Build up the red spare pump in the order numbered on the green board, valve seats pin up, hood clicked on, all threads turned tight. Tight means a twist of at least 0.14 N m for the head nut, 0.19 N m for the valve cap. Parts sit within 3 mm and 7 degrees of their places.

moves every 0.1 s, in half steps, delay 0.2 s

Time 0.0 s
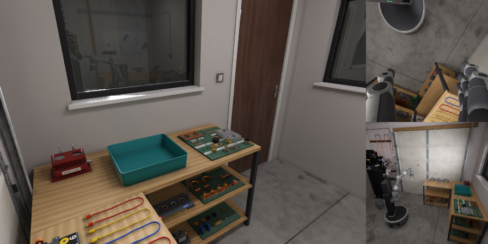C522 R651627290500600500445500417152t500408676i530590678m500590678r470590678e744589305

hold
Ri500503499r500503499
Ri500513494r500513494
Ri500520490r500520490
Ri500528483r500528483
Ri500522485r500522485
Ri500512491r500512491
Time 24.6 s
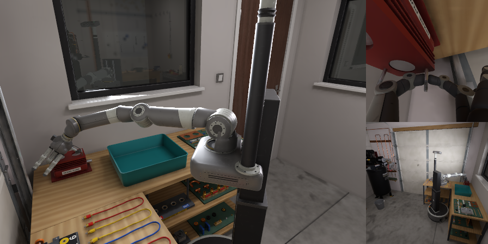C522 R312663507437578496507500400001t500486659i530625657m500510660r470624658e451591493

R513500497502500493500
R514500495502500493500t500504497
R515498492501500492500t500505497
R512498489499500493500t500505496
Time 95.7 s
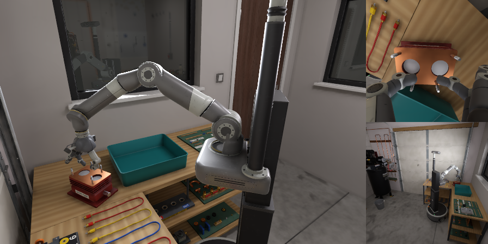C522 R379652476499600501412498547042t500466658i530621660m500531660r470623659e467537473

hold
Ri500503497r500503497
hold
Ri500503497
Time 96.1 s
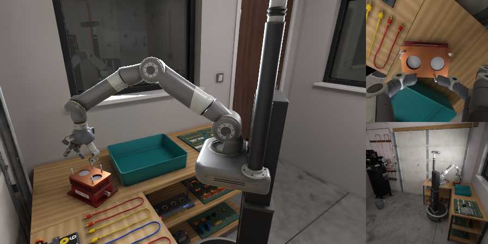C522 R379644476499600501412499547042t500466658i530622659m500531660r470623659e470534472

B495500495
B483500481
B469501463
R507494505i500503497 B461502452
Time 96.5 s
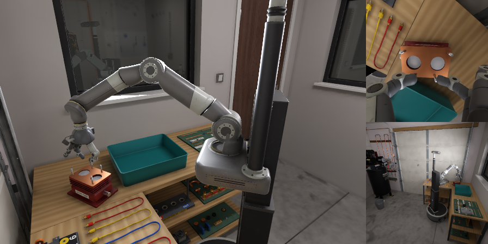C522 R379644477499600501412499547042t500466658i530621660m500531660r470623659e470534472

B463502455
B474501470
R495504494i500503497 B490500487
R495504494 B502500489
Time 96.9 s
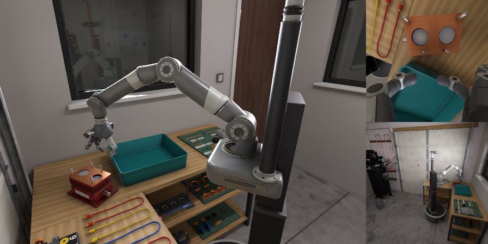C522 R400644495499600501418499558042t500466658i530620661m500531660r470622659e488534479

Ri500503497 B506500476
R501500507i500503497 B507500459
Ri500503497 B509500446
Ri500506494 B511500438
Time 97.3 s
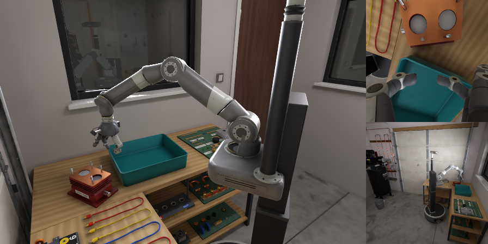C522 R403644504499600501422499562042t500466658i530619662m500531660r470622659e492534483

R499502501 B511500434
B511500434
R503498500 B510500439
B509500449
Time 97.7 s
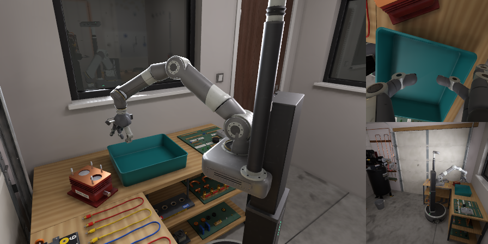C522 R414644538500600501435499576042t500466658i530618663m500531660r470622659e497534501

B506500463
B504500478
R499498496
R496500496
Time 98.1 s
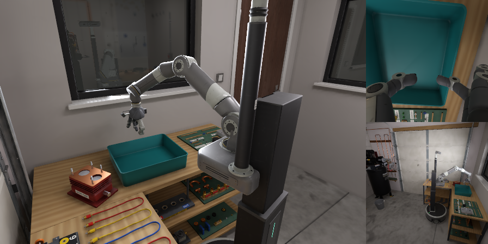C522 R428644565500600501448499585042t500466658i530619662m500531660r470622659e504534515

R497500497
hold
hold
hold
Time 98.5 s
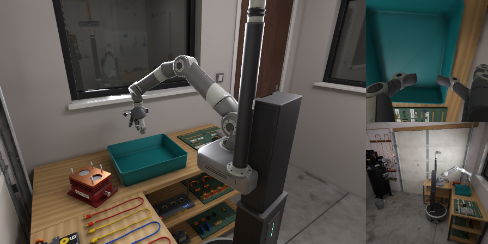C522 R429644567500600501449499586042t500466658i530619662m500531660r470622659e504534516

R532502515t500503500m500498500r500502498
R565502531
R587502541500498500500t500505499i500503497m500493498r500499500
R591502542t500501500i500506495m500498500r500503497
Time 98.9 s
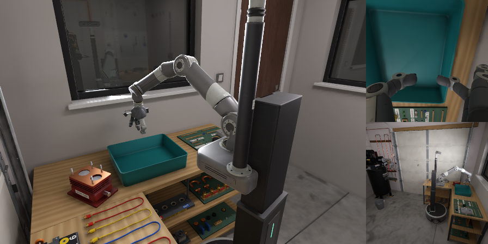C522 R431644568500600501448499586041t500466658i530619662m500531660r470622659e505533517

R591504542t500504499i500504497m500494498r500501499
R594504542500498500500t500499500i500506494m500502501
R595504544r500503497
R595504544499498499500r500505496
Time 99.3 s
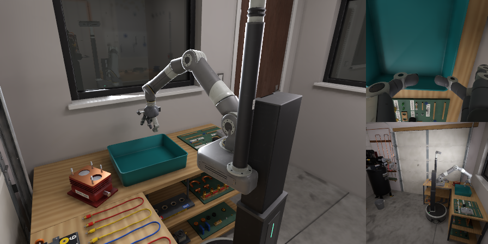C522 R451645577500600501448499585033t500470657i530621660m500527659r470619662e516527520

R592504544
R592504544
R594504542500498500500r500505496
R592504544
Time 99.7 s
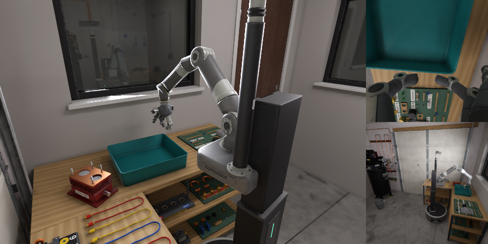C522 R472646587500600501446499584036t500469657i530624657m500528660r470621661e527524523

R592504544r500502498
R592504544499498499500e550504520
R594504542
R595504544500498500500
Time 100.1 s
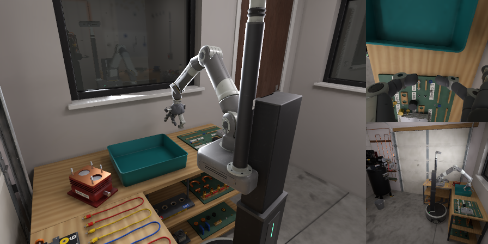C522 R493647597499600501445499584036t500469657i530624657m500528660r470625657e537523527

R594504542
R594504542
R592506544500498500500
R592506544
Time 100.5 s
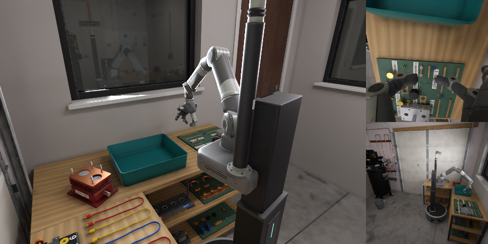C522 R514648607499600501444499583037t500468657i530624657m500528660r470625657e547524531

R592504544
R592504544500498500500
R592504544
R594504542
